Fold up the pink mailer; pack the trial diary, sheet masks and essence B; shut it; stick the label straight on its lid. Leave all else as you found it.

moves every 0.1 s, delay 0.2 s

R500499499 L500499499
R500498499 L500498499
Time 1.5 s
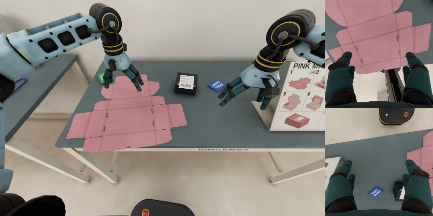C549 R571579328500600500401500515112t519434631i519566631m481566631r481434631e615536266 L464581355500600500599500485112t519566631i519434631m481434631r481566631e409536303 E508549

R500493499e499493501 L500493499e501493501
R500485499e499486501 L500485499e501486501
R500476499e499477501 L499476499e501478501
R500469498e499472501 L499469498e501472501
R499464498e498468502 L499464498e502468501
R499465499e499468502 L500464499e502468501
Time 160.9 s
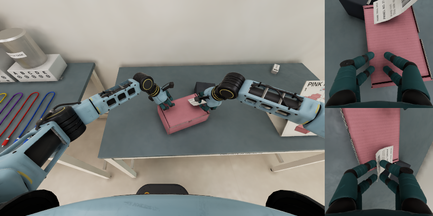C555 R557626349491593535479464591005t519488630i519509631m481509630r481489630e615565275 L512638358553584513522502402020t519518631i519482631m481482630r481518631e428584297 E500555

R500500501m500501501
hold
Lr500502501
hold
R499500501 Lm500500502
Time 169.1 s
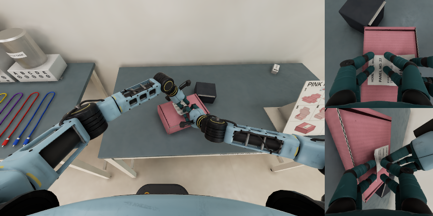C555 R535635340477563574482422560008t519486631i519511631m481510631r481487632e614580266 L532638360551584520535501406020t519518631i519482631m481482631r481517630e446582299 E500555

hold
R500499499t500498500i500505500m500505500r500497500
Ri500506500m500506500r500496500 Lr500501502
Rt500497500 Lm500499501
R500500499 L498506499499500500500
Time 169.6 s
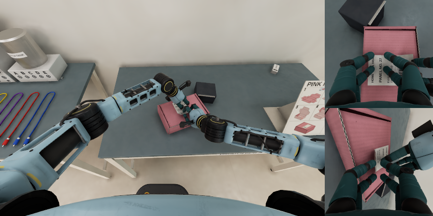C555 R535634340477563574482422560012t519485631i519514631m481513631r481486631e614580267 L532638360551584521535502406020t519518631i519482631m481482630r481518631e446582299 E500555

R501500496e502496500
R502500492 Lr500502501
R503500489 Lm500500501
R504500487
R504501486 Lr500502501
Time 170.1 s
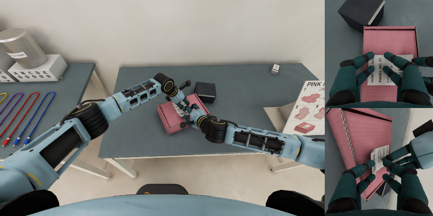C555 R536635338477563574482422560016t519484631i519516631m481516631r481484631e615579266 L532638360551584520534501406020t519518631i519482631m481482631r481517631e447582300 E500555

R505501486
R504501486 Lr500502501
R505500486 Lr500503501
R505499484
R507498481499500500500 Lm500499501
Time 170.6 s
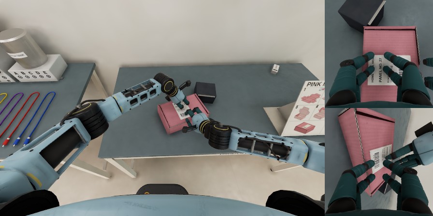C555 R538635334477563574482422560017t519484631i519516631m481516631r481484631e617578263 L532638361550584520534502406020t519518631i519482631m481482631r481518631e447582300 E500555

R508496478
R508494478498500499500
R506495483 Lm500498502
hold
hold
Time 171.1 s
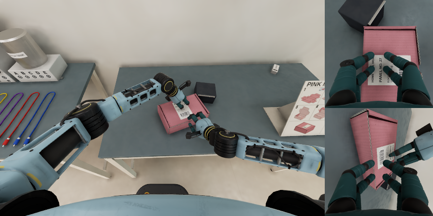C555 R541634325477564573482423561017t519484631i519516631m481516631r481484631e620575258 L532638361550584520535502406020t519518631i519482631m481483631r481518631e447582300 E500555

hold
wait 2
Lm500497501
R499500501
hold
hold
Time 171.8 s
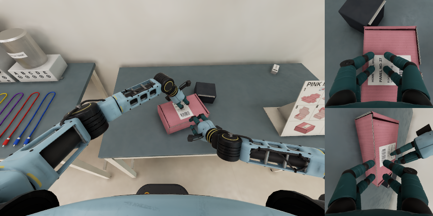C555 R541633324478564573481423562017t519484631i519516631m481516631r481484631e621574257 L532638361550584520535502406020t519518631i519482631m481483631r481518631e447582300 E500555

Lm500497501
Lr500503500
Lm500496502
hold
Rt500499500i500501500m500501500r500499500 Lr500503501
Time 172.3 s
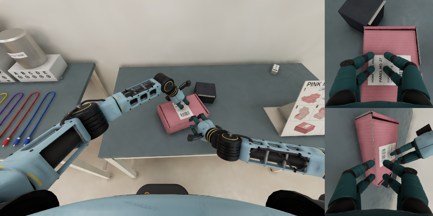C555 R541633325478564573481423562017t519484631i519516631m481516631r481484631e620574257 L532638361550584520535502406020t519518631i519482631m481483631r481518631e447582300 E500555

R510493501t500487500i500513500m500513500r500487500 L498501499
R528484504t500478500i500522500m500522500r500479500 L499492499499499499500
R544479510496499498500t500481500 L499485498499498499500r500502501
R554481517490499496500 L501479495m500496502r500499500
R556485524484498494500i500505500 L507479480m500500499
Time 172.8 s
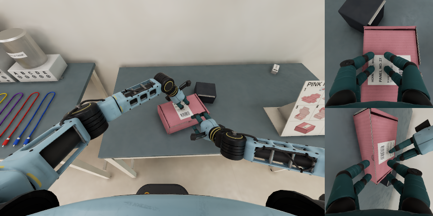C555 R547630325478565573481424562051t519466631i519533631m481533631r481468632e624568253 L531637360550584520535501406020t519518631i519482631m481480632r481520632e446582299 E500555

R557489529480498493500 L515486460m500502498r500498499
R555491533478497493500 L517499454
R554493534477497493500r500499500 L513511462m500502499r500499500
R553493534476496492500 L508520477
R552494534476496492500 L503524489
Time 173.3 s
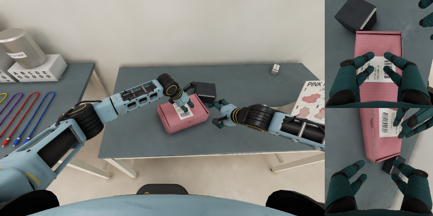C555 R572627337483584551472446580060t519462631i519538631m481538631r481463631e626558251 L536634348550584521536501407020t519518631i519482631m481481631r481519631e442584298 E500555

R541494527480496494500 L500521495
R525496516
hold
hold
Lm500500501
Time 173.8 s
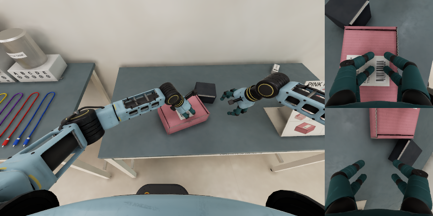C555 R585626345487594532466465587060t519462631i519538631m481538631r481462631e624559259 L537639346551584521536502407020t519518631i519482631m481481630r481518631e443587297 E500555

hold
Lt500502500i500498500m500499501r500502500
L495493497t500514500i500486500m500485501r500516500e494496503
L489474493t500519500i500480500m500475500r500526499e484490506
L475462485m500473500
L459461475m500486500r500511500
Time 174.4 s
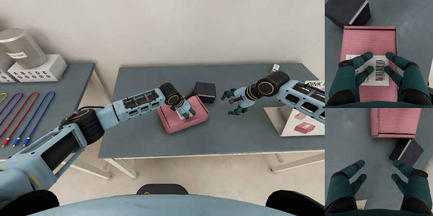C555 R585626345487594532466466588060t519462631i519538631m481538631r481462631e624559259 L536637346550584521536501407040t519529631i519473631m481472631r481529631e441586297 E500555

L445471466m500498500r500501500
L437478461m500504500
L434482459
L433484459e432490472
L433484458e433485467
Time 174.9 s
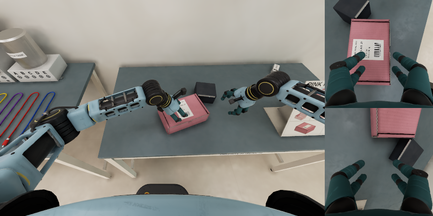C555 R585626345487594532466465587060t519462631i519538631m481538631r481462631e624559259 L517626335551583521537502407059t519537631i519463631m481461631r481539631e419584293 E500555

L433484458e435480462
L445487465e449481466
L464492476
hold
hold
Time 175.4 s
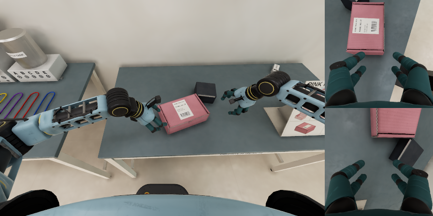C555 R586625345487594532466465587060t519462631i519538631m481538631r481462631e625559259 L494620321551583521536502407059t519538631i519463631m481461631r481539631e396578281 E500555

hold
hold
L499499499
hold
hold
hold
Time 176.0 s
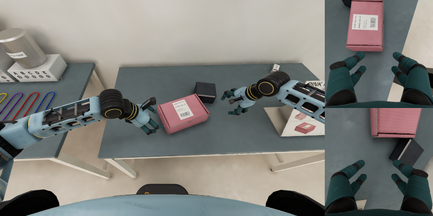C555 R586625345487594532466465588060t519462631i519538631m481538631r481462631e624559259 L493620320551584520536501407059t519538631i519463631m481461631r481539631e395578280 E500555

hold
hold
hold
hold
hold
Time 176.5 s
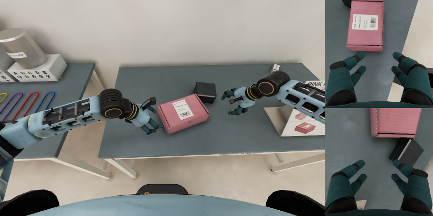C555 R586626345487594532466466588060t519462631i519538631m481538631r481462631e624559259 L493620320551584520536501407059t519538631i519463631m481461631r481539631e395578280 E500555

hold
hold
hold
hold
hold
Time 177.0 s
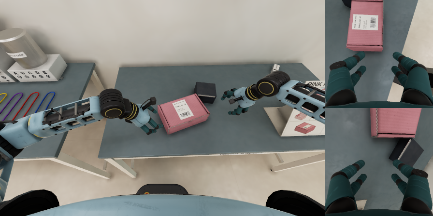C555 R586626345487594532466466588060t519462631i519538631m481538631r481462631e624559259 L493620320551584520536501407059t519538631i519463631m481461631r481539631e395578280 E500555

done
